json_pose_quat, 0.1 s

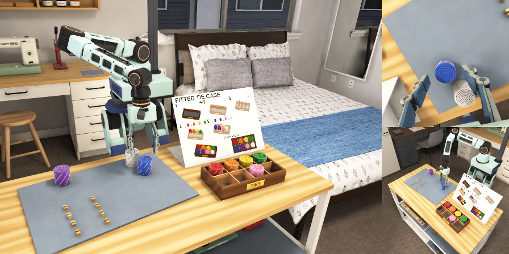R 492 -162 890, 10 -1 -99, -15 -99 0, 76. Base. Camera 1470 -558 1474, -77 48 -42, 51 86 4
{"arm": {"position": [0.492, -0.162, 0.890], "rotation": [0.002, 0.996, -0.075, 0.053], "gripper": 0.076}, "base": [0.000, 0.000, 0.000]}

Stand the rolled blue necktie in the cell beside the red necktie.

{"arm": {"position": [0.491, -0.161, 0.882]}}
